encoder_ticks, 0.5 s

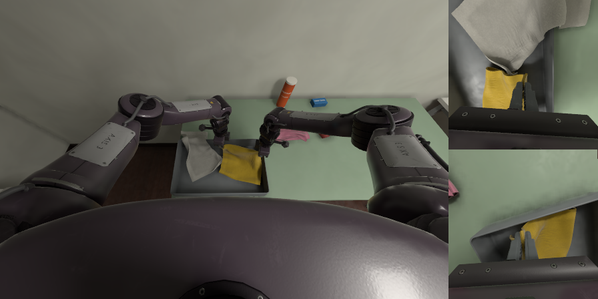R joints 71 30 -113 73 -57 -7 56, 482 -202 115, -2 -3 -100, -98 21 2, 5. L joints 74 -1 -116 49 -59 5 43, 525 14 138, -3 -2 -100, 98 -21 -2, 3. Torso joints 940. Base. Head 0 62. Camera 123 -2 852, 46 0 -89, 0 -100 0
2856,2393,768,2879,1405,1966,2685,5,2885,2038,723,2606,1375,2110,2536,3,940,0,0,2048,2049,2753

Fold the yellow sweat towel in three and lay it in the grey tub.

2850,2392,765,2876,1421,1952,2683,1,2879,2042,721,2608,1392,2098,2535,0,940,0,0,2048,2048,2753
